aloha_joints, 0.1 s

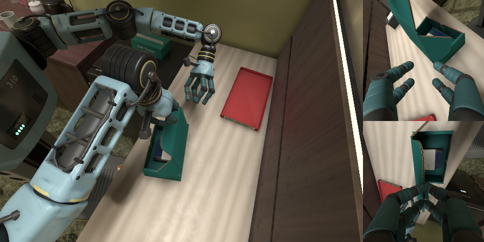R joints 101 18 -77 85 94 -91 -108, 503 17 1122, 19 23 -95, -98 9 -17, 0, tips 18 -3 127, 19 6 130, -19 5 130, -19 -4 131. L joints 97 27 -114 36 -21 89 127, 598 166 1033, -14 -74 -66, -60 59 -54, 34, tips 18 25 131, 19 -25 131, -19 -25 131, -19 25 131. Torso joints 692. Base. Camera 549 -254 1534, 0 54 -84, 100 7 4
[1.701, 0.472, -1.989, 0.633, -0.359, 1.548, 2.220, 0.30, 0.018, 0.025, 0.131, 0.019, -0.025, 0.131, -0.019, -0.025, 0.131, -0.019, 0.025, 0.131, 1.762, 0.315, -1.340, 1.478, 1.638, -1.583, -1.881, 0.00, 0.018, -0.003, 0.127, 0.019, 0.006, 0.130, -0.019, 0.005, 0.130, -0.019, -0.004, 0.131, 0.692, 0.000, 0.000, 0.000]

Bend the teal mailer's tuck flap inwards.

[1.694, 0.456, -1.988, 0.604, -0.357, 1.560, 2.216, 0.31, 0.018, 0.025, 0.131, 0.019, -0.025, 0.131, -0.019, -0.026, 0.131, -0.019, 0.025, 0.131, 1.692, 0.307, -1.360, 1.436, 1.654, -1.567, -1.917, 0.00, 0.019, 0.010, 0.121, 0.019, -0.021, 0.113, -0.019, -0.021, 0.113, -0.019, 0.024, 0.112, 0.691, 0.000, 0.000, 0.000]
